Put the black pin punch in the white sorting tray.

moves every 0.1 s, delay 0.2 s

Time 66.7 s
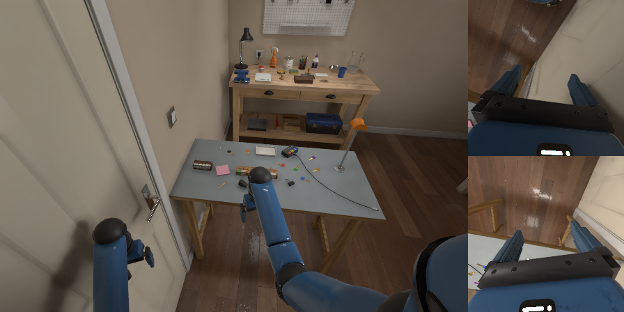C541 R520690374500600500404500472094e537648297 L416690324500600500404500472094e436655250

hold
B501500499
B503498498
L500500500 B505497496
B507495493
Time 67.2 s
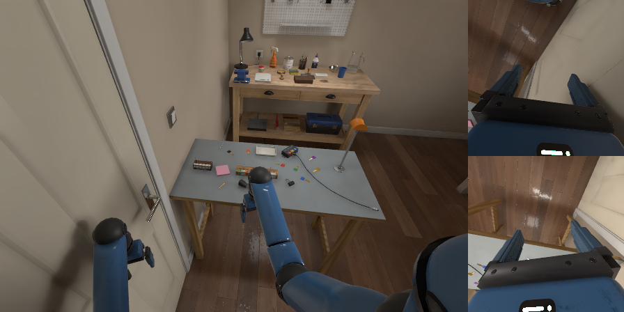C541 R520690374500600500404500472094e538648298 L416690324500600500404500472094e437655251

B510494490
B513492488
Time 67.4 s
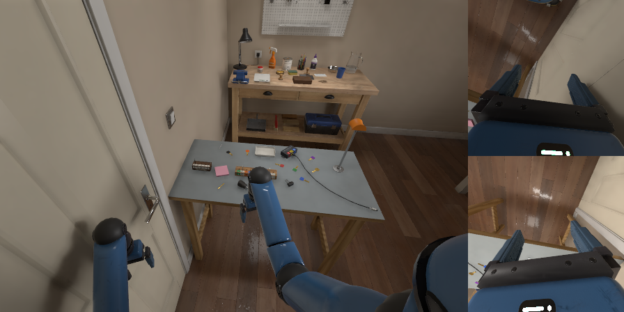C541 R520690374500600500404500472094e538648298 L416690324500600500404500472094e437655252

B515491487
B517489485
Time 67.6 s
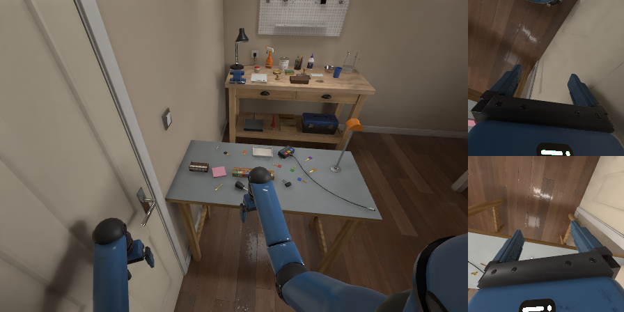C541 R520690374500600500404500472094e538648299 L416690324500600500404500472094e437655252

B519488482
B522486480
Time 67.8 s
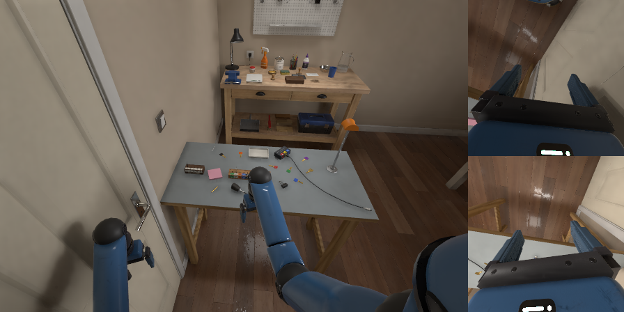C541 R520690374500600500404500472094e537648298 L416690324500600500404500472094e436655250

B524485478
B525484477
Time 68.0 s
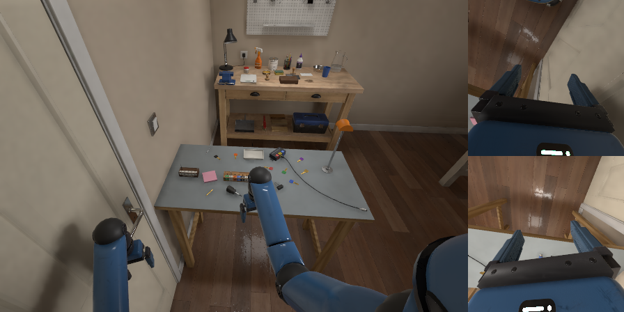C541 R520690374500600500404500472094e538648298 L416690324500600500404500472094e437655250

B526483475
B529481474
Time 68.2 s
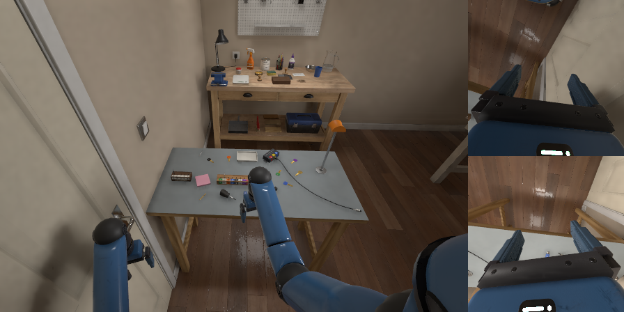C541 R520690374500600500404500472094e538648298 L416690324500600500404500472094e437655251

B530480472
B531480471
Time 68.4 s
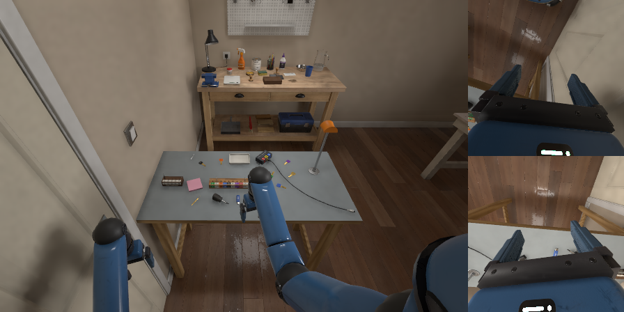C541 R520690374500600500404500472094e538648298 L416690324500600500404500472094e437655250

B532479470
B534478469
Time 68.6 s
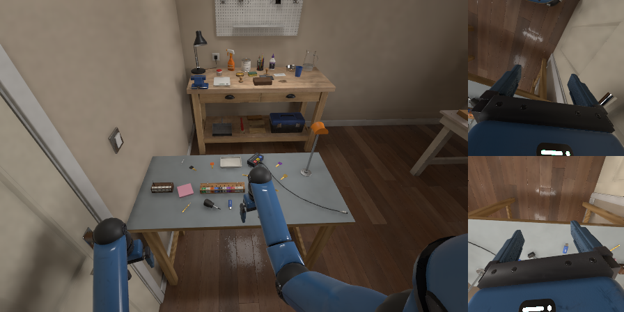C541 R520690374500600500404500472094e538648298 L416690324500600500404500472094e437655251

B534478468
B535477468
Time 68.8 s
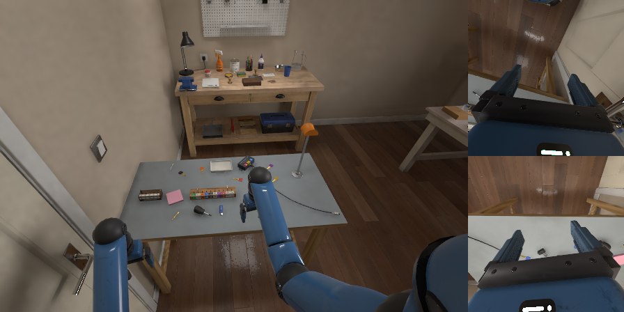C541 R520690374500600500404500472094e539648299 L416690324500600500404500472094e438655253

B536477467
B536477466
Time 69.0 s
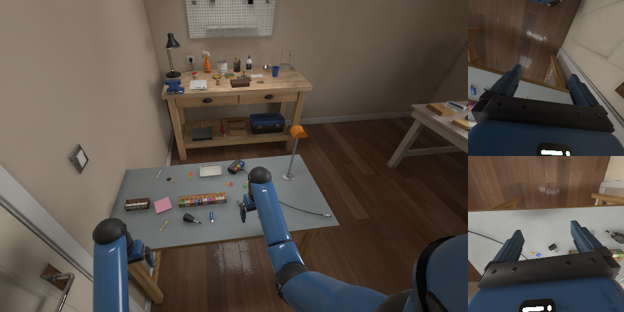C541 R520690374500600500404500472094e537648297 L416690324500600500404500472094e437655250

B536477466
B536476467
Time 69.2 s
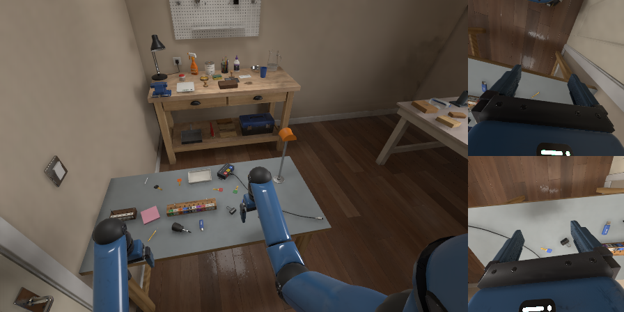C541 R520690374500600500404500472094e538648298 L416690324500600500404500472094e437655250

B536476467
B535477467
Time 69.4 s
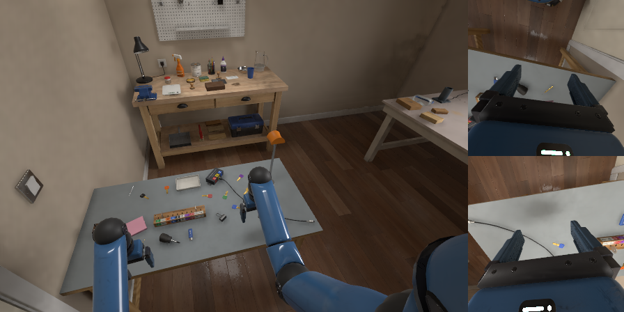C541 R520690374500600500404500472094e539648299 L416690324500600500404500472094e438655253

B535477468
R500499499 B534478468
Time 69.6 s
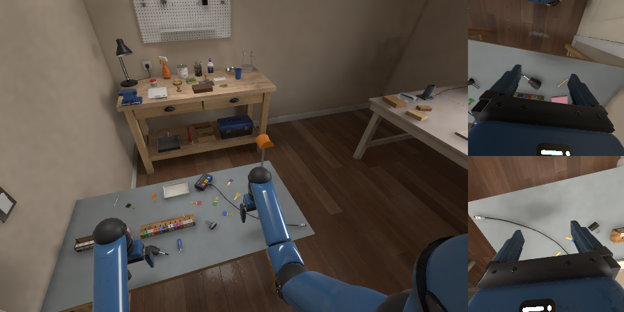C541 R520690374500600500404500472094e538648297 L416690324500600500404500472094e437655250

B533478469
B532479470
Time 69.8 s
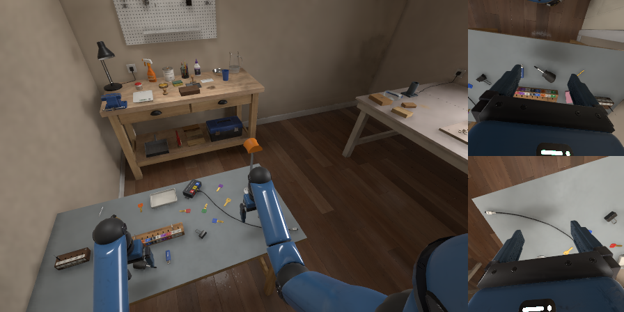C541 R520690374500600500404500472094e537648297 L416690324500600500404500472094e436655250

B531480471
B530481472
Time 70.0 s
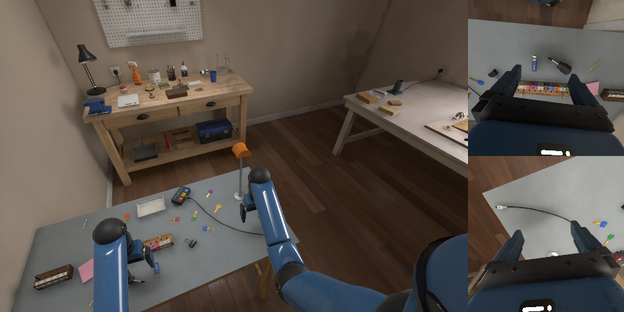C541 R520690374500600500404500472094e537648297 L416690324500600500404500472094e436655250

B529482474
B527483476
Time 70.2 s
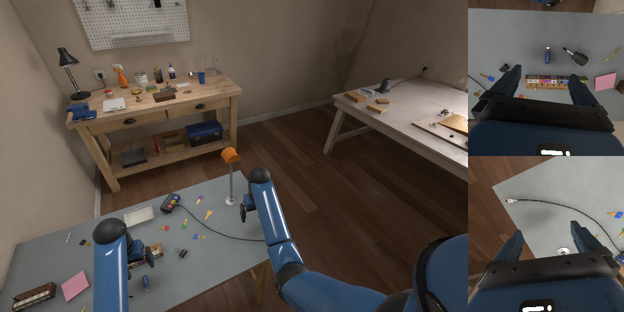C541 R520690374500600500404500472094e537648297 L416690324500600500404500472094e436655250

B525484477
B523485478
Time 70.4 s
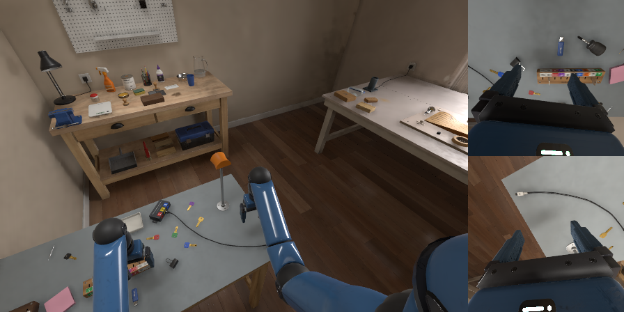C541 R520690374500600500404500472094e537648297 L416690324500600500404500472094e436655250

B521487480
B519488483
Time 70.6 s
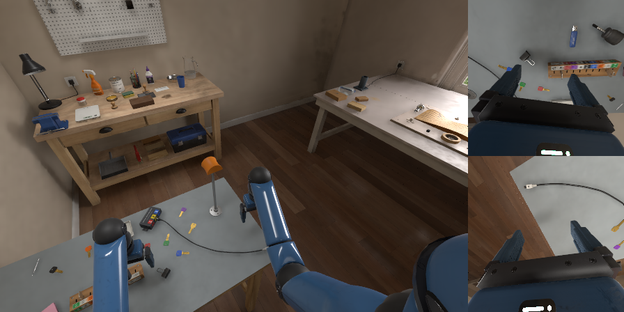C541 R520690374500600500404500472094e538648298 L416690323500600500404500472094e437655252

B517489485
B514491487
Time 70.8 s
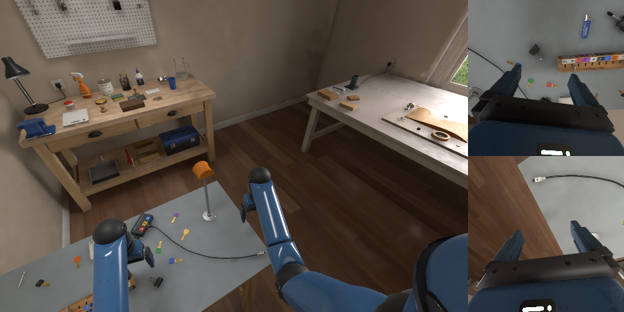C541 R520690374500600500404500472094e537648297 L416690323500600500404500472094e436655250

B512492489
B510494491
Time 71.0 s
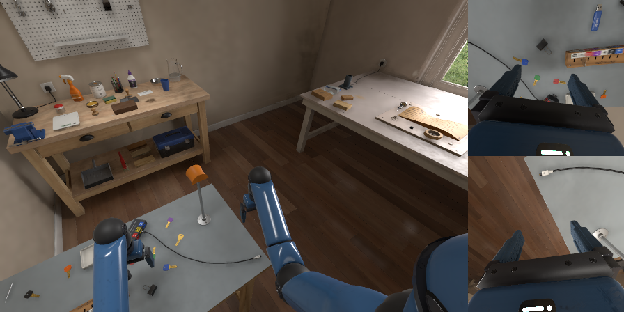C541 R520690374500600500404500472094e537648297 L416690324500600500404500472094e436655250

B507496493
B505497495
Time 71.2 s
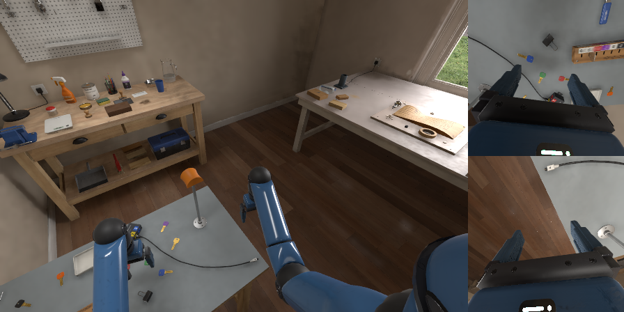C541 R520690373500600500404500472094e537648297 L416690323500600500404500472094e436655250

hold
hold
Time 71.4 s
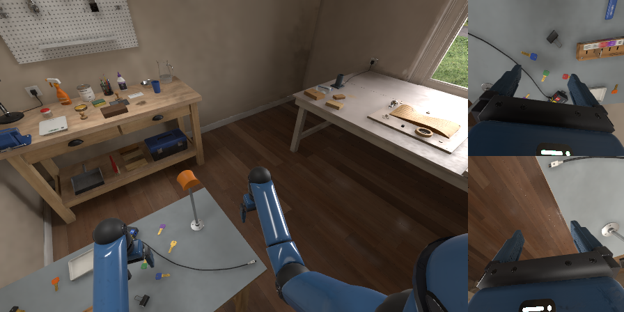C541 R520690373500600500404500472094e537648297 L416690323500600500404500472094e436655250

hold
hold
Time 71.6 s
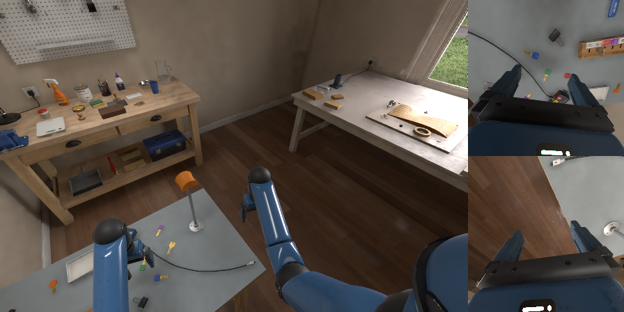C541 R520690374500600500404500472094e537648297 L416690324500600500404500472094e436655250

hold
hold
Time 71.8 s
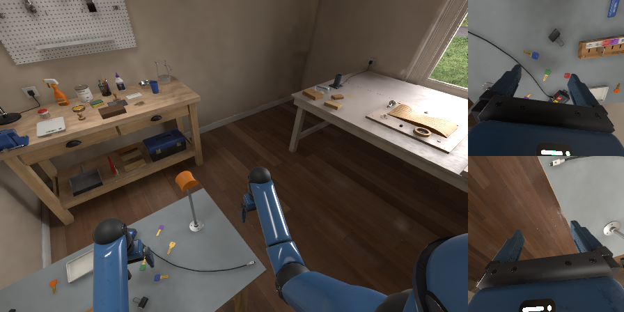C541 R520690374500600500404500472094e537648297 L416690324500600500404500472094e436655250

L487502491502496503460
L472504480504492505460
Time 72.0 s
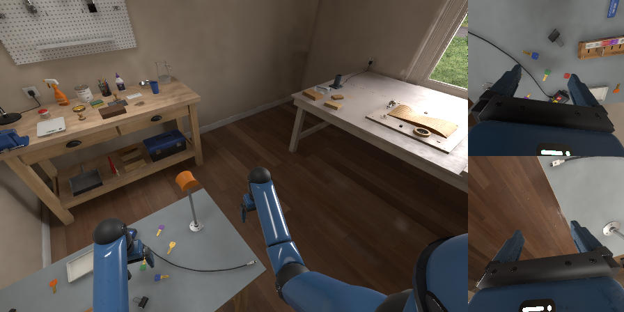C541 R520690374500600500404500472094e537648298 L416690324500600500404500472094e436655250

L462505473506490507460
L457505469507488508500
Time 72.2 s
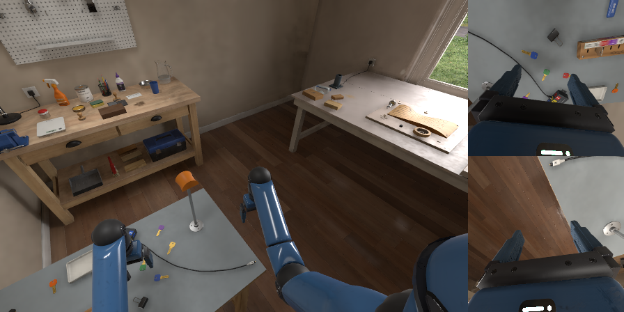C541 R520690374500600500404500472094e537648297 L413690322498600501405499470094e436655248

L455504467507487509460
L455504467507487509462
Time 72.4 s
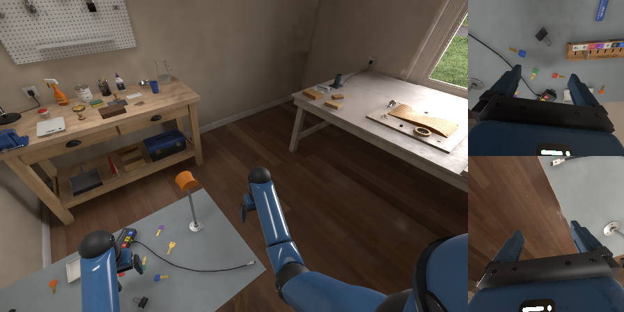C541 R520690374500600500404500472094e537648297 L405691316493600505407496462089e437657242

L454504468507487510500
L454503468507487510500
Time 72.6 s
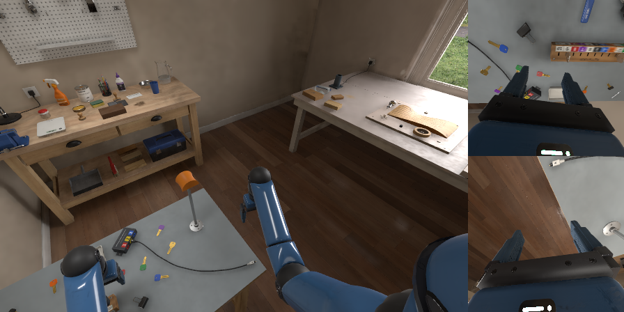C541 R520690374500600500404500472094e538648298 L395692309486599510412493453060e438658236

L454502467507487509500
L454502466507486509500
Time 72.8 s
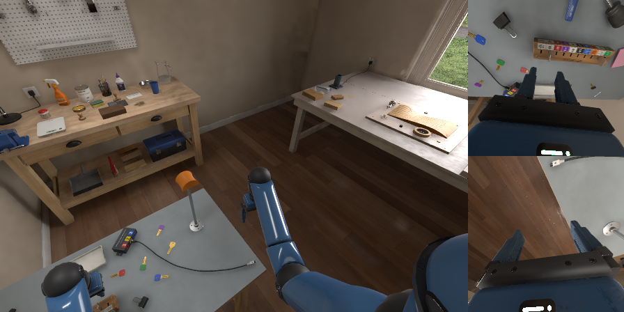C541 R520690374500600500404500472094e537648298 L382693300477596514419489442036e441658228

L454502466506486510500
L454502467506487510500
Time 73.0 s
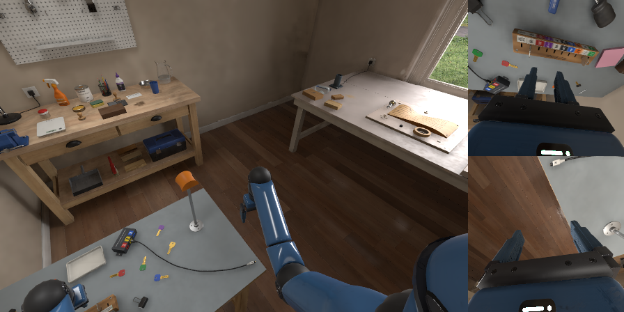C541 R520690374500600500404500472094e537648297 L375694294471594516425488436036e442658226

L454501467507487509500
L454501466507487509500
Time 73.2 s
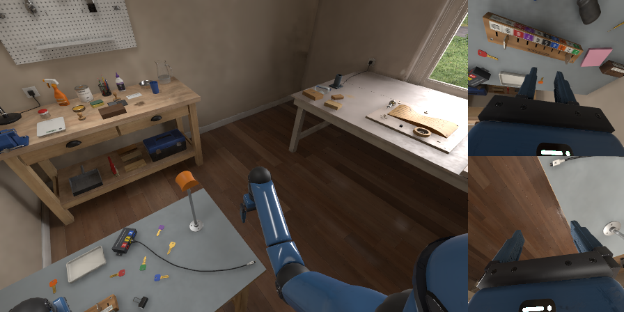C541 R520690374500600500404500472094e537648298 L362694285461590517435486425036e445658225

L454502466507487510500
L454503466507487510500
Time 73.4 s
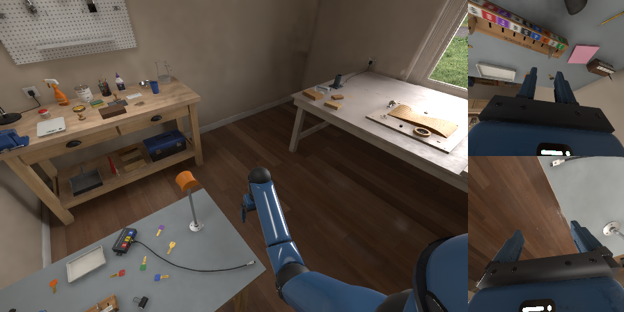C541 R520690374500600500404500472094e537648298 L354695280455588518441487420036e445658224

L454504466507487509500
L454505466507486509500
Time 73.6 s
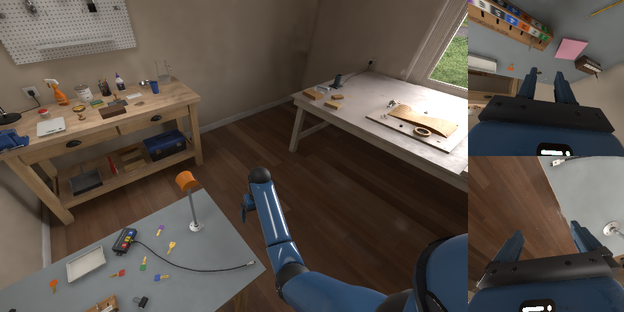C541 R520690374500600500404500472094e537648297 L342695270446582518453488413036e444658225

L454506466507486509500
L455507466506487509500
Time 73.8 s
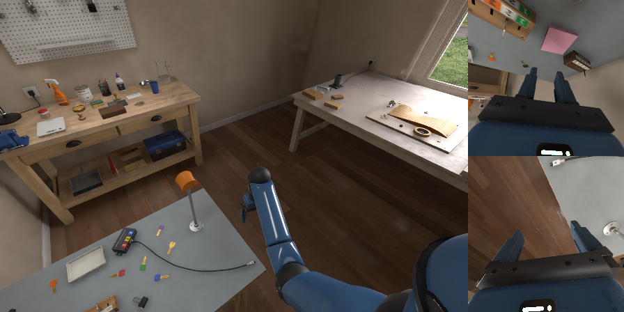C541 R520690374500600500404500472094e537648298 L334696264440579517460489409036e443658226

L456510467506488509500
L458512468506488509500
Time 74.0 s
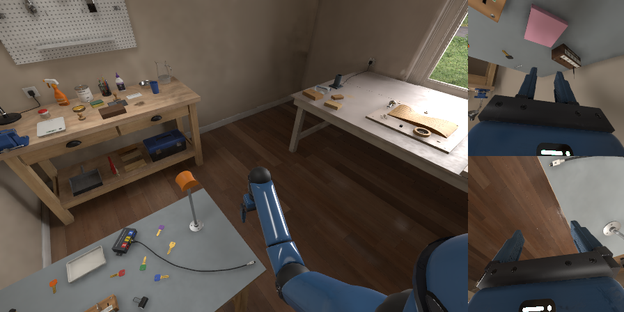C541 R520690374500600500404500472094e537648298 L324698257434574515470492405036e440658227

L465512473506489507500
L474509480504492505500
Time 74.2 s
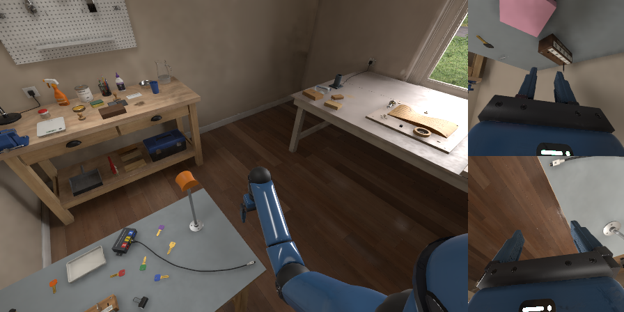C541 R520690374500600500404500472094e537648298 L314700249428568512479495402036e435658227

L486504490502496503500
L496501497
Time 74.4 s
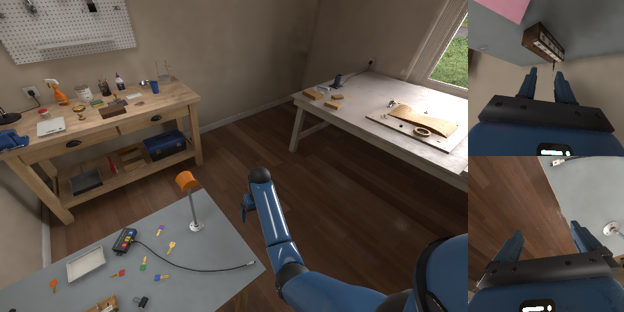C541 R520690374500600500404500472094e537648298 L306703243424564508488498401036e430657227

L500500500
hold
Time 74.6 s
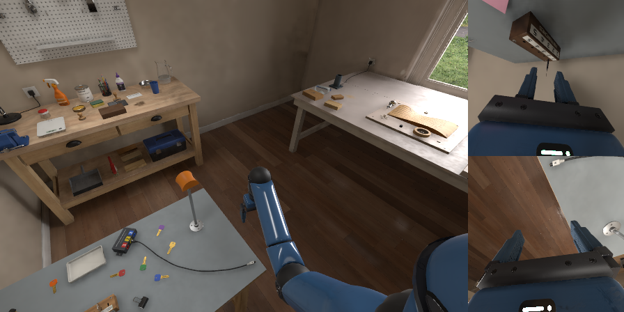C541 R520690374500600500404500472094e538648298 L303704240422562507491500400036e428657228

hold
hold
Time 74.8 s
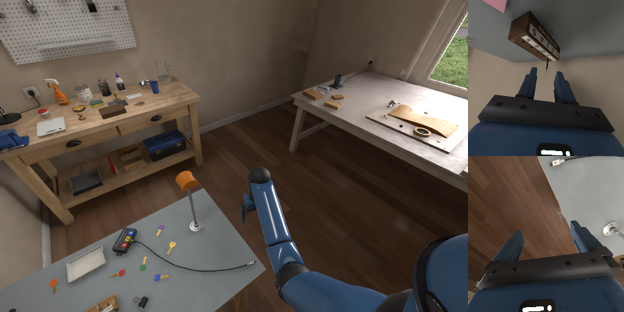C541 R520690374500600500404500472094e537648298 L303704240422562507491500400036e428657227

L491507500
L483513499500499500500
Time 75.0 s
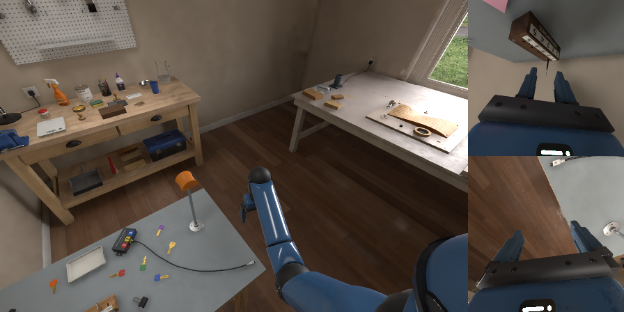C541 R520690374500600500404500472094e537648297 L303704240422562507491500400036e427657227

L481515499
L482514500
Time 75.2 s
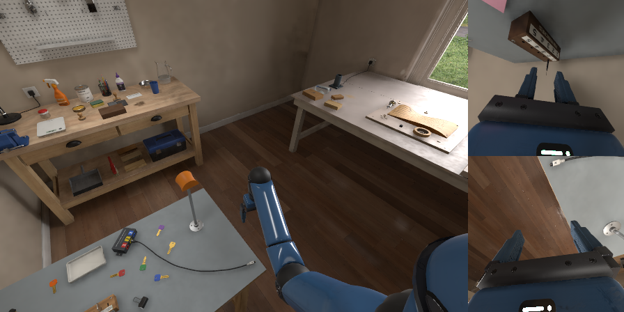C541 R520690374500600500404500472094e537648298 L301705240422562507491500400036e426657228

L486511501
L491507501
